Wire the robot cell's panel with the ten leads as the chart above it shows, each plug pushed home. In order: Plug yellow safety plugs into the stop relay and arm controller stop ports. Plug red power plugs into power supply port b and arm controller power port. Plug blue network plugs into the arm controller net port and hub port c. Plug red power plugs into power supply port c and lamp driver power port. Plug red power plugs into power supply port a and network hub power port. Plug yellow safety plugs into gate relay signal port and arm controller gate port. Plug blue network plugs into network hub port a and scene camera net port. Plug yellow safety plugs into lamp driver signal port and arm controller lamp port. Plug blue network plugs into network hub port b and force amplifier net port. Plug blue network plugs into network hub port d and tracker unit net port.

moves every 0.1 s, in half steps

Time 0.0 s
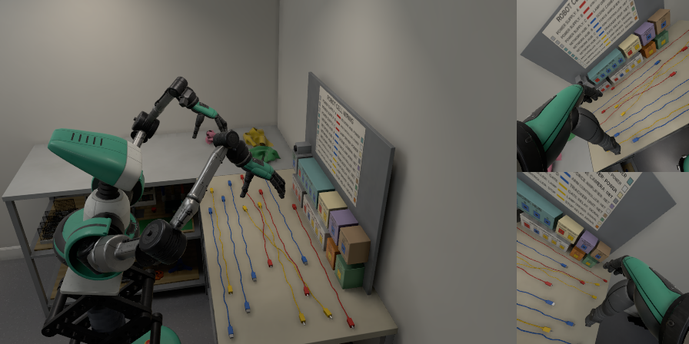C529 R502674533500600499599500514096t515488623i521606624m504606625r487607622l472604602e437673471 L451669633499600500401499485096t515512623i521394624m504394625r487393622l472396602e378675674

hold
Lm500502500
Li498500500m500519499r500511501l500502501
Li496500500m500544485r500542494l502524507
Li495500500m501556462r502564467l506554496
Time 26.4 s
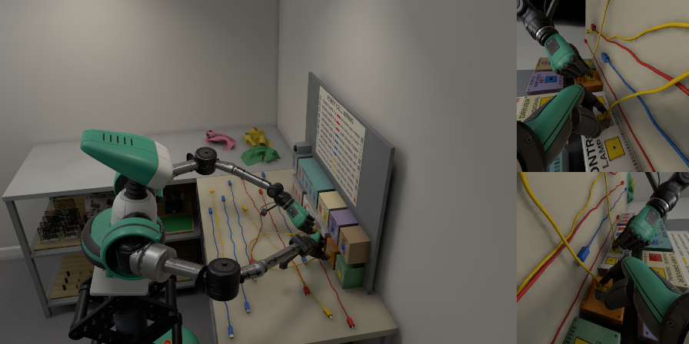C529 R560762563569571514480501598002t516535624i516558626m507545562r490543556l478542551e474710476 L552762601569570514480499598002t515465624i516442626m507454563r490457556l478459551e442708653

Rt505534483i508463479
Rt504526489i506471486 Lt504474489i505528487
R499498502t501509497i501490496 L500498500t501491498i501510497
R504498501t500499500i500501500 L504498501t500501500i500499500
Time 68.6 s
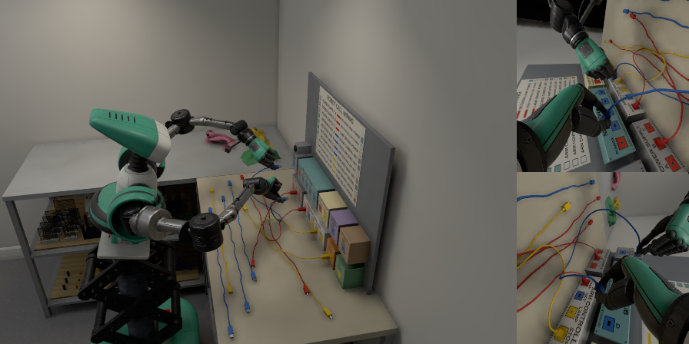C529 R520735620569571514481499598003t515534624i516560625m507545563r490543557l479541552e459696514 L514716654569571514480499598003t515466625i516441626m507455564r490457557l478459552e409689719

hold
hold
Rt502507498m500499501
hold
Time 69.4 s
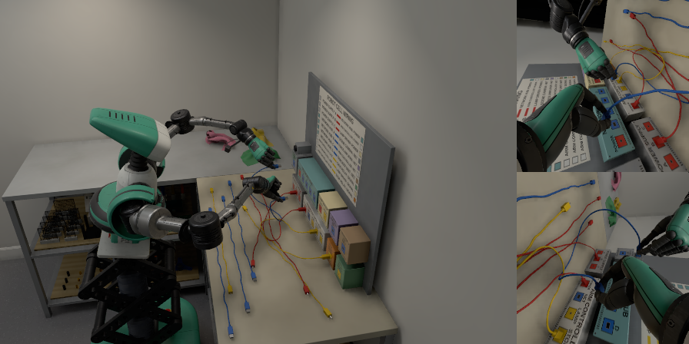C529 R520735621569571514481500598003t515534624i516560625m507544564r490543557l479541552e459696514 L514716654569571514480500598003t515466625i516441626m507455564r490457557l478459552e409689719

hold
R502502501 L502500499
R507506504 L504500499
R519522508 L515504498
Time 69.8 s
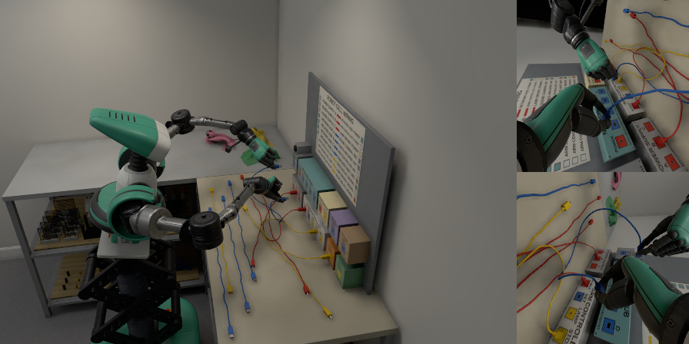C529 R521736621569571514481500598003t515534624i516560625m507544564r490543557l479541552e459696514 L514716654569571514480500598003t515466625i516441626m507455564r490457557l478459552e409689718

R532540512 L526510496
R543562517 L538520493
R549578519i501492498 L546524493
R550582520t501509498i501491497m500501499e519532541 L547524496
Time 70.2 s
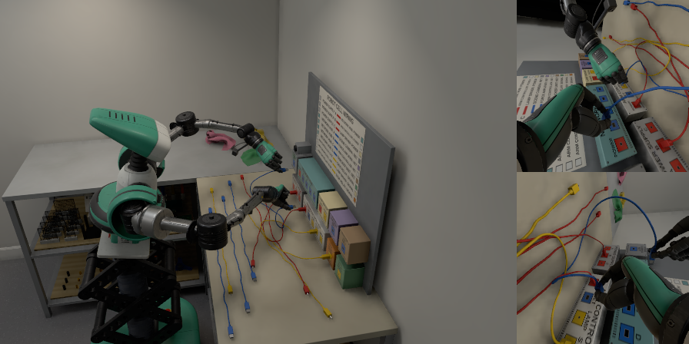C529 R530750625569571514481500598003t515534624i516560625m507544564r490543557l479541552e463702521 L523720653569571514480500598003t515466625i516441626m507455564r490457557l478459552e415691715

R549578517t501510497i501489496r500500499l500501499 L544520499
R542560513t501512497i502488496 L535516500t501489496i502510497
R534544511t502514496i502487496 L527512500t500491497i501508498
R523522507t502515495i503486495 L516502501m500501501
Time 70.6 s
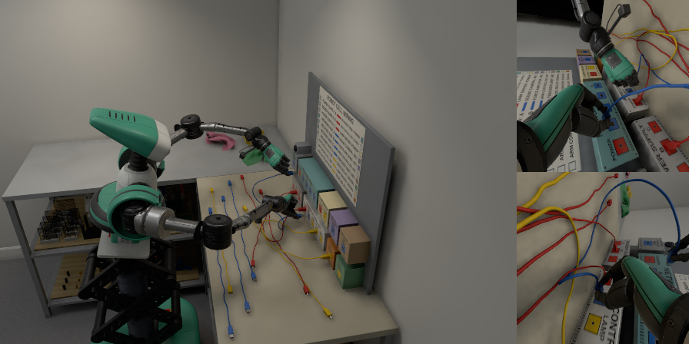C529 R539762628569571514481500598003t515534624i516559625m507545563r490543556l478542551e466708529 L530723653569571514480500598003t514465624i516440626m507455564r490457557l478459552e421693711

R510510503t502510497i502490497m499500499 L506500500t501492498
R502500499t501506499i501493498
Rm499500500
Rm500500501l500499501
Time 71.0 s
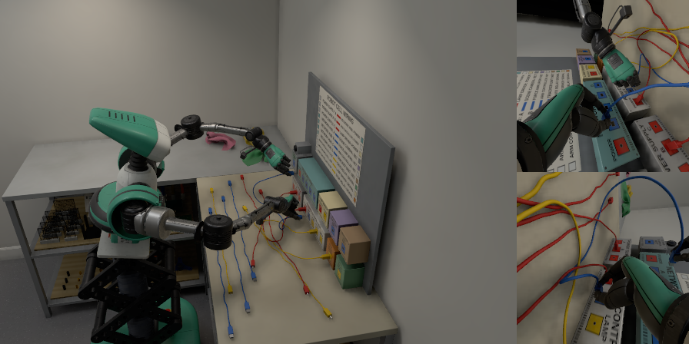C529 R539762628569571514481500598004t516534625i516559625m506545563r490543556l478542551e466709530 L530723653569571514480500598003t514466624i515440626m507456564r490457557l478459552e421693711

Rt501507498r500500501
hold
hold
hold
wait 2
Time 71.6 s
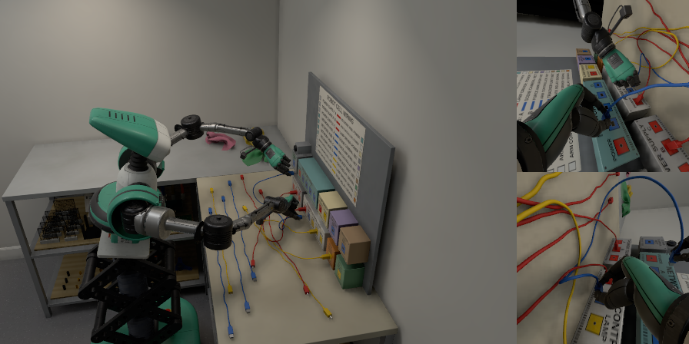C529 R539762628569571514481500598003t516534625i516559625m506545563r490543557l478541552e466709530 L530723653569571514480500598003t514466624i515440626m507456564r490457557l478459552e421693711

R508500500504496495500
R516502501507494492500
R519502500506496494500
R516500501
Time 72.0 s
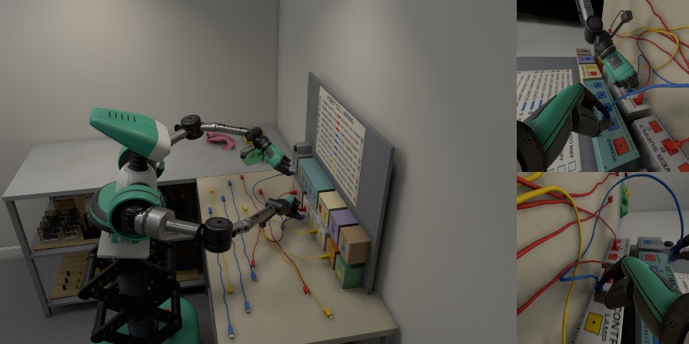C529 R542762628571568518478497597003t516534625i516559625m506545563r490543557l478541552e466712530 L530723653569571514480500598003t514466624i515440626m507456564r490457557l478459552e421693711

R512500502
R510498503 L499498502
R506498502
hold
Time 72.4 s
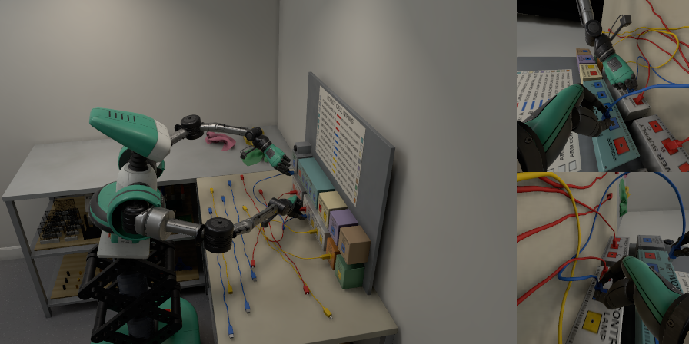C529 R544762628572567518478497597003t516534625i516559625m506545563r490543557l478541552e466714531 L530723653569571514480500598003t514466624i515440626m507456564r490457557l478459552e421693711

hold
Rt500507498m500500501l501500500
R502500501t500508497i501492497
R504500499t501514495i502486495
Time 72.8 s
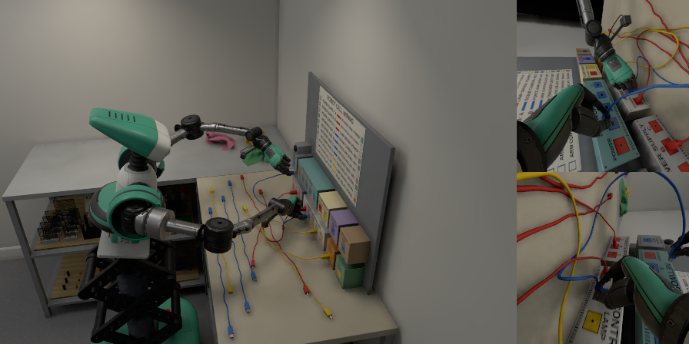C529 R544762628572567518478497597003t516534624i516559625m506545564r490543557l478541552e466714531 L530723653569571514480500598003t514466624i515440626m507456564r490457557l478459552e421693711

R506500500t501520493i503481492
R506500500500502500500t502523491i504478490m500500499r500500499
R508500500t502526489i505475488l500501499
R508500500501502498500t503529487i506472486
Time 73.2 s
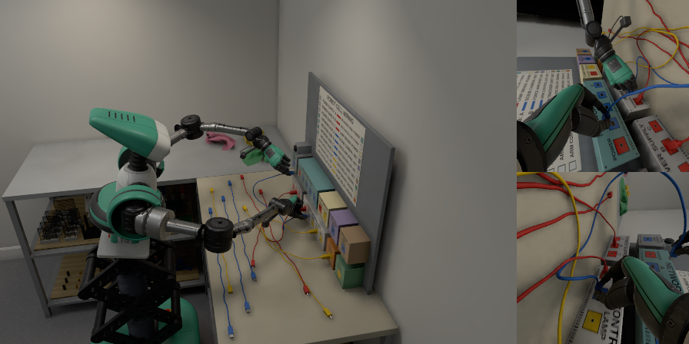C529 R545762628572567518478497598002t516535624i516558625m506545563r490543557l478541552e466714532 L530723653569571514480500598003t514466624i515440626m507456564r490457557l478459552e421693711

Rt503532485i506469484
Rt503534484i507468483
hold
R507500498
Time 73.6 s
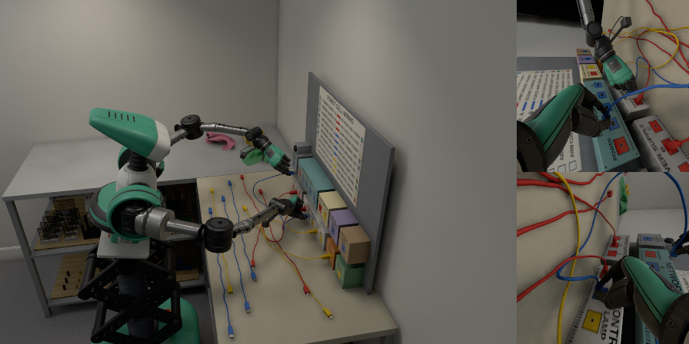C529 R545762628572567518479497598001t516535624i516558625m506545563r490543556l478542551e466714532 L530723653569571514480500598003t514466624i515440626m507456564r490457557l478459552e421693711

R509502497500502500500
R516502495
R520502496500502500500
R525502495
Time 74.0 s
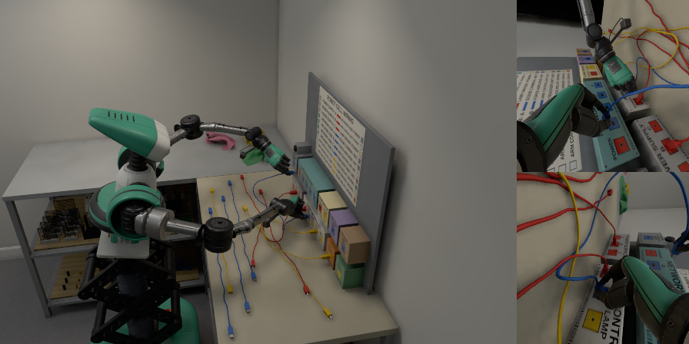C529 R546763628572567518479497598001t516535624i516559625m506545563r490543556l478542551e466715533 L530723653569571514480500598003t514466624i515440626m507456564r490457557l478459552e421693711

R525502493
R526502491
R521500494
R520500496
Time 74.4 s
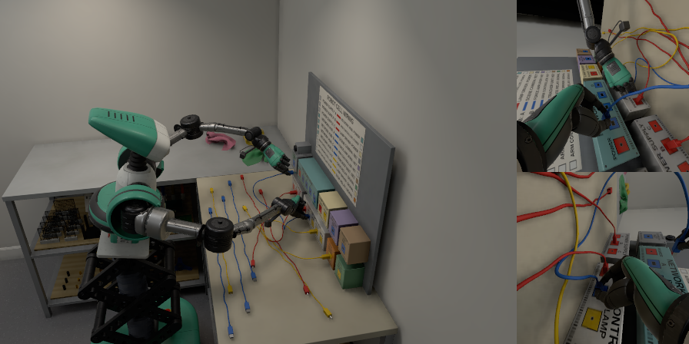C529 R547763629571568518479497598001t516536624i516559625m506545563r490543556l478542551e467716534 L530723653569571514480500598003t514466624i515440626m507456564r490457557l478459552e421693711

R520502498
R518504497
R518504495
R519506493
R519504491
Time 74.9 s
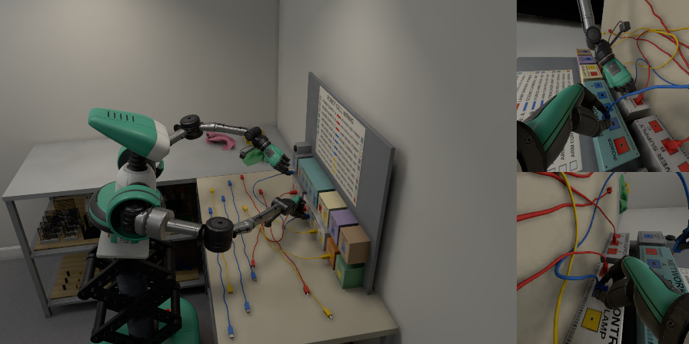C529 R547763629572567518479496598001t517536624i516559625m506545563r490543556l478542551e467716534 L530723653570570514480500598003t514466624i515440626m507456564r490457557l478459552e421693711

hold
hold
R519502493
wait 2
R510502495
R501500498e502484494
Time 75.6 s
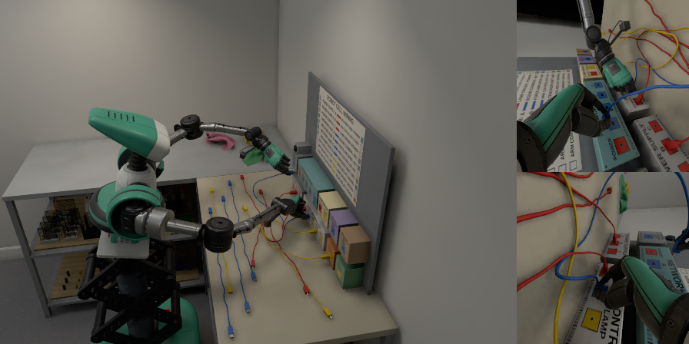C529 R547763629572567518479497598001t516536624i516559625m506545563r490543556l478542551e467716534 L530723653569571514480500598003t514466624i515440626m507456564r490457557l478459552e421693711

R496500499
R492498500
hold
R494498500t504530486i506470485m500500499r500500499
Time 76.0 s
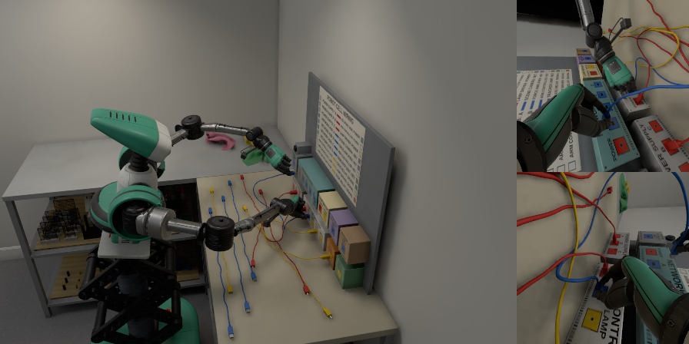C529 R547763629572567517480497598001t515536624i516559625m506545563r490543556l478542551e467713533 L531723653569571514480500598003t514466624i515440626m507456564r490457557l478459552e422693711

Rt505533483i507467482
hold
Rt504526488i505475488
R500498500t501509497i501491497
R504498501t500499500i500501500
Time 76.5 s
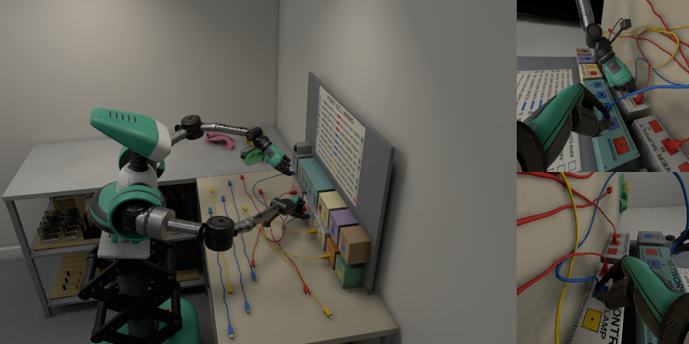C529 R547763629572567517480497598002t515535624i516560625m506545562r490543556l478542551e467713533 L531723653569571514480500598003t514466624i515440626m507456564r490457557l478459552e421693711

Rt500499500
Rt500498500i500502500
R494494498t500498500i500502500
R483490495t500493500i500505500m500500502r500499502l500499501 L501500496e501496498
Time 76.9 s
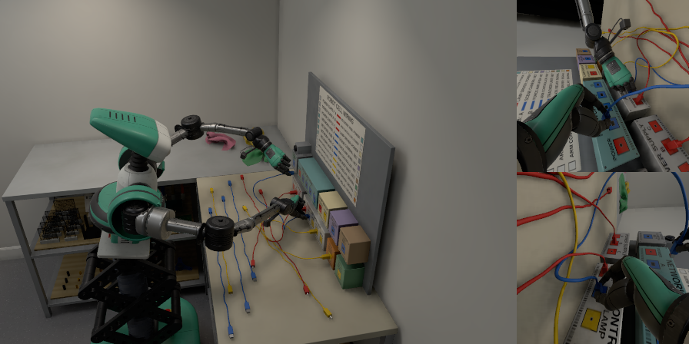C529 R546762629572567517480497598007t515532624i516562625m506545562r490543556l478542551e467713533 L531723653569571514480500598003t514466624i515440626m507456564r490457557l478459552e421693711

R475480480t500491500i500508500m500500504r500499504 L502500486e504490493
R471474464498500501500t500493500i500506500m500497506l501498505 L504502472
R476470442m500498508r500499506l500499503 L511504451
R479474425497500503500i499501500m500499507l501499506 L515506436500502500500
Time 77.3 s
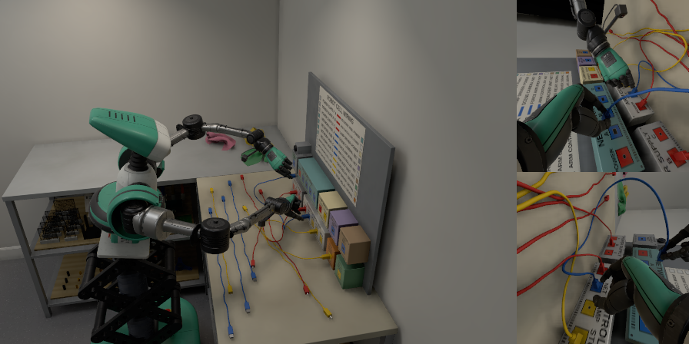C529 R541757620572567516480498598016t515524624i516569625m506542570r490541562l478540555e464709524 L532724646569571514480500598003t514466624i515440626m507456564r490457557l478459552e424692708

R485474412496502505500m500501505r500500503 L517508424
R486474410m500500502r500500502l501499504e466486433 L518510422e536488457
R486476416497500503500m500501502r500500502 L518512428t502491498i501510497e534486452
R487478425497500503500 L519514437
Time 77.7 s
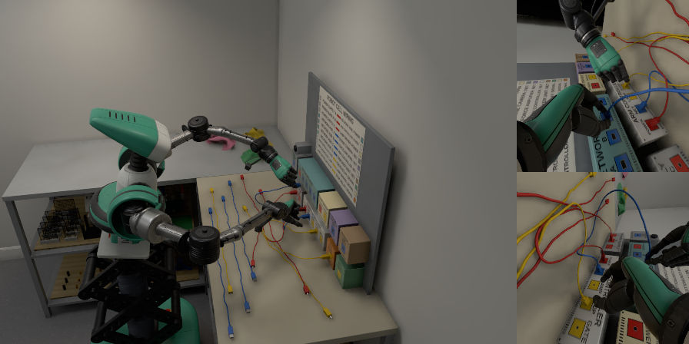C529 R538752602571569514481499598017t515524624i515570625m507543574r490541565l479539559e458706510 L536726631569571514481499598002t515466625i515440626m507456564r490457557l478459552e432690699

R489484446497500503500r500499501 L520520456t502492498i501509497
R495490469497500503500r500499501 L518526476
R498496487 L512520493
L504512499
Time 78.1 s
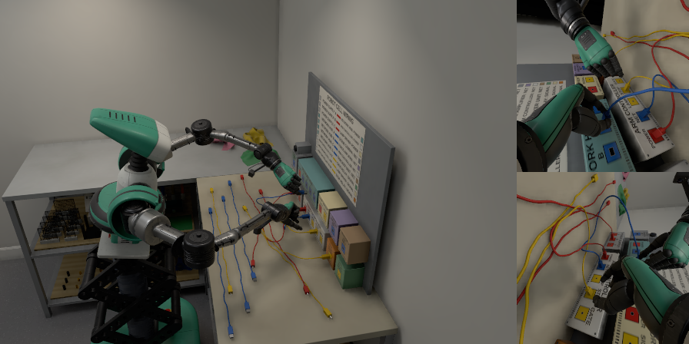C529 R537750596570571513481501598018t515524624i515570625m507544574r490540566l479539559e454706504 L540731626569571514481500598003t515466625i516440626m507456564r490457557l478459552e436692693

L502502501
hold
hold
hold
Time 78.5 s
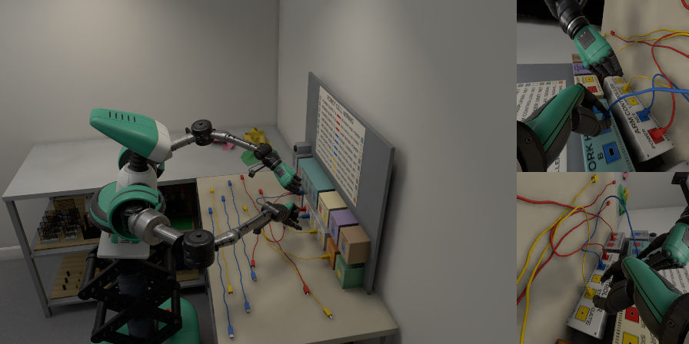C529 R537750595569571513481501598018t515524624i515570625m507544574r490540566l479539559e454706505 L540731626569571514481500598003t515466625i516440626m507456564r490457557l478459552e436692693

L505498504495500503500
L510498507490500505500
L514498509
L513500506497500503500
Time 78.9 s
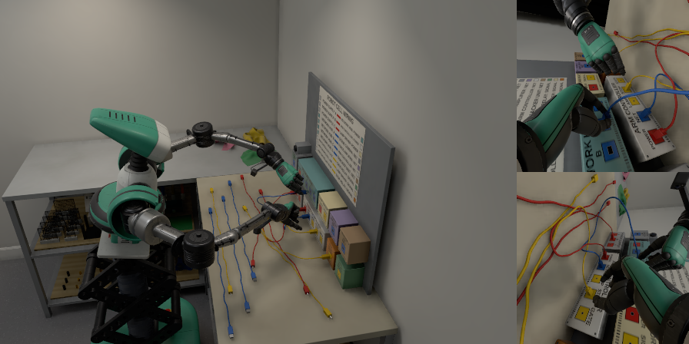C529 R537750596569571513481501598018t515524624i515570625m507544574r490540566l479539559e454706505 L542731627568573510481504598003t515466625i516440626m507456564r490457557l478459552e437695692

L512498502
L510500501
hold
L504498501
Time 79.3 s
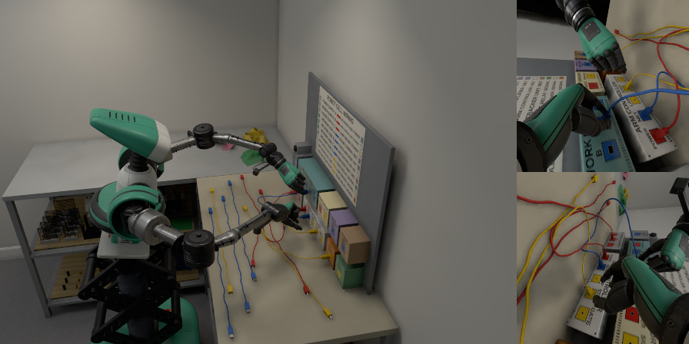C529 R537750596569571513481501598018t515524624i515570625m507544574r490540566l479539559e454706505 L544731627567574510481504598003t515466625i516440626m507456564r490457557l478459552e438696691

L502498501
hold
hold
L501500502t500489497i502510497
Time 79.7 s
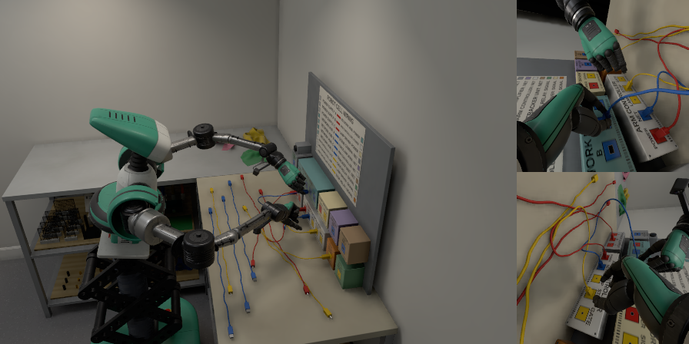C529 R537750596570571513481501598018t515524624i515570625m507544574r490540566l479539559e454706505 L544731627567573510481504598003t516466625i516441626m507456564r490457557l478459552e438696691

L505500506t501484495i503515495
L506502506t501480493i504519493m500499499
L507502504t502477491i504523491r500500499
Lt502474489i503527488l500500499
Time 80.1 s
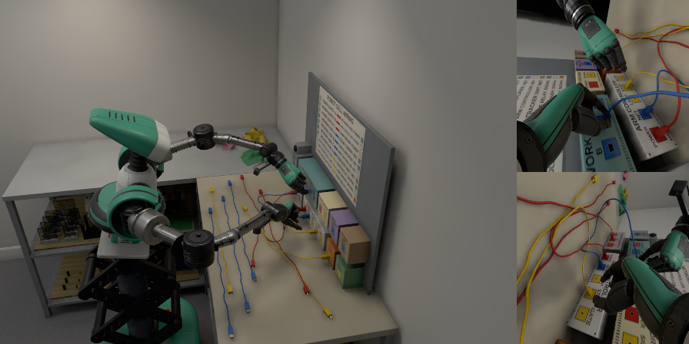C529 R537750596570571513481501598018t515524624i515570625m507544574r490540566l479539559e454706505 L544731628567574510481504598002t515465624i515441626m507455564r490457557l478459552e438696690

L506500502t503471487i505530486
Lt504468484i507533483m500500499
Lt504465482i507535480
hold
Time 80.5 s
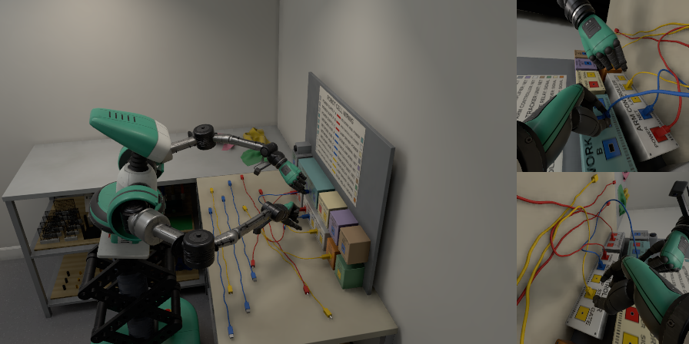C529 R537750596570571513481501598018t515524624i515570625m507544574r490540566l479539559e454706505 L545731628567574510481504598001t515464624i516441626m507455563r490457556l478459551e438696690

hold
Ll500499500
L503502503
L509504505
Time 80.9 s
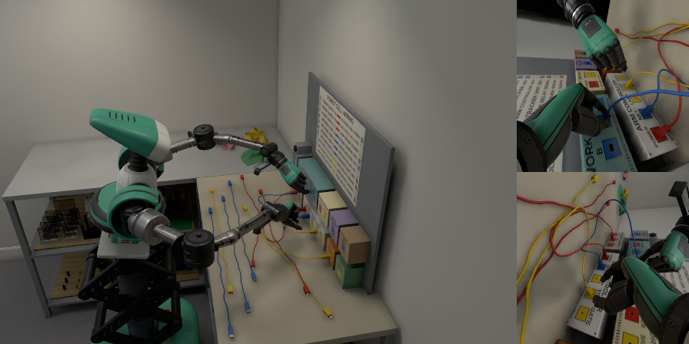C529 R537750596570571513481501598018t515524624i515570625m507544574r490540566l479539559e454706505 L545731628567574510481504598001t515464624i516441626m507455563r490457556l478458551e438696690

L514504509
L517504512
L521504513
L521504515501498498500
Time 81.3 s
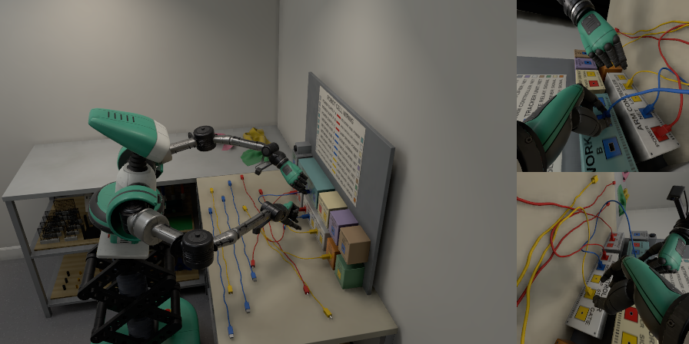C529 R537750595570571513481501598018t515524624i515570625m507544574r490540566l479539559e454706505 L546731628567574509482504598001t516464624i516441626m507455563r490457556l478458551e439698689

L521504515
hold
L515504511
L516504509
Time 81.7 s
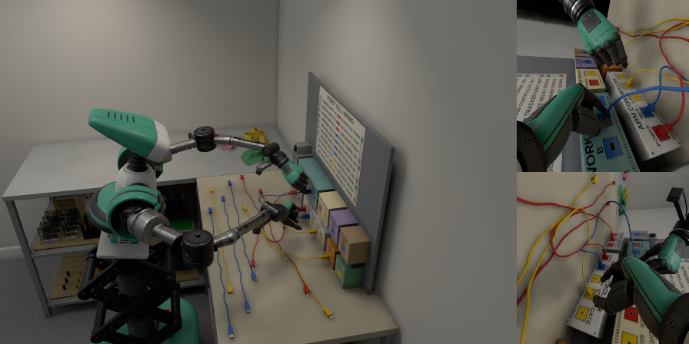C529 R537750595570571513481501598018t515524624i515570625m507544574r490540566l479539559e454706505 L547731628567573510482504598001t516463624i516440626m507455563r490457556l478458551e440698688

L516506509
L515508511
hold
hold
L515506513
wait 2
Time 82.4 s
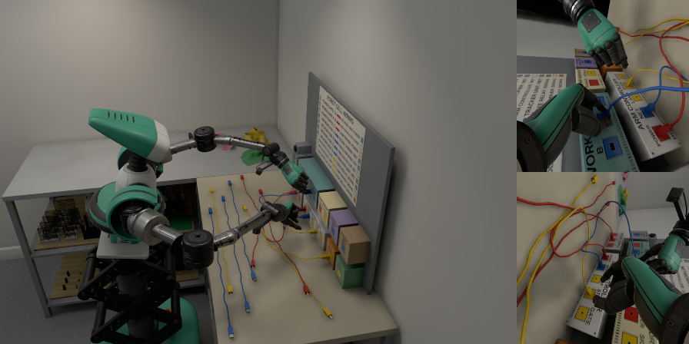C529 R537750595570571513481501598018t515524624i515570625m507544574r490540566l479539559e454706505 L547731628567573510482504598001t516463624i516440626m507455563r490457556l478458551e440698688

L507504504
L500502500
L495500496e494486506
L491498495
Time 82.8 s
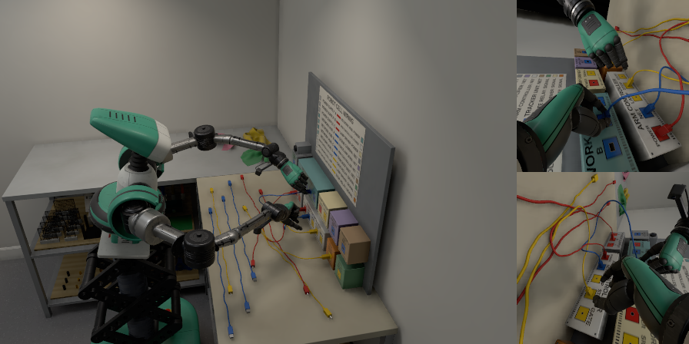C529 R538750596569571513481501598018t515524624i515570625m507544574r490540566l479539559e454706505 L546731628567573510481504598001t515464624i516441626m507455563r490457556l478458551e439697689

hold
Lt505469485i506533483
R498498499 L493496496t506466483i507536481
hold
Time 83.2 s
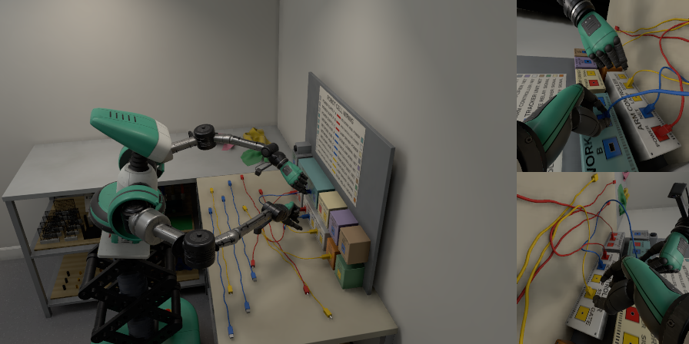C529 R538750596569571513481501598018t515524624i515570625m507544574r490540566l479539559e454706505 L546731628568573511481504598001t514464624i516441626m507455563r490457556l478458551e439696689

Lt505473488i505528487
L499498498t501491497i501510497
L502498499t500501500i500499500
Lt500501500
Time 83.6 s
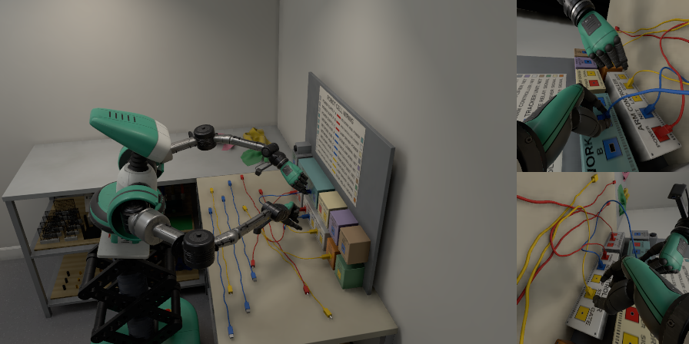C529 R537750596570571513481501598018t515524624i515570625m507544574r490540566l479539559e454706505 L546731628567573510481504598004t515466624i516439626m507455562r490457556l478458551e439696689

L500498500t500501500i500498500
L490496497t500501499i500498499
R496498499 L476490495t500506499i500495499m500500502r500501501l500501501
R483494493500504500500 L455480497500496500500t500511500i499491500r500502504l501502504
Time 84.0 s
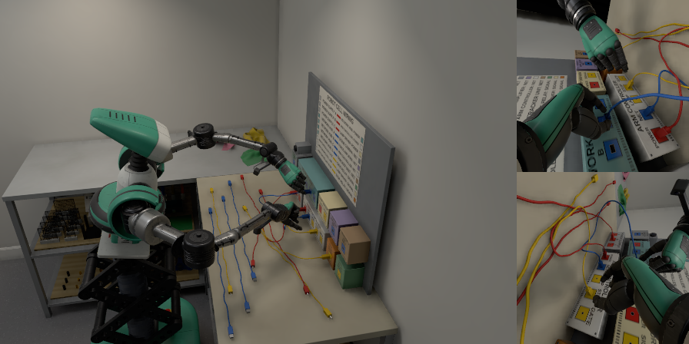C529 R537750595569571513481501598018t515524624i515570625m507544574r490540566l479539559e454706504 L543730627567573511481504598009t515470624i516436625m507455563r490458557l478458551e438695690

R469490484500510500500 L435472499500490500500t500509500i499493500m500501507r500501503l500501503e464452541
R458486473500518500500 L420474507500482500500t500505501m499500506r500501507l501502505e452434546
R450484464500524500500 L416480516500476500500m499500506r500501505l500500503
R457488457500530500500 L425490525501468502500t500499500i500501500r500501505l500500503
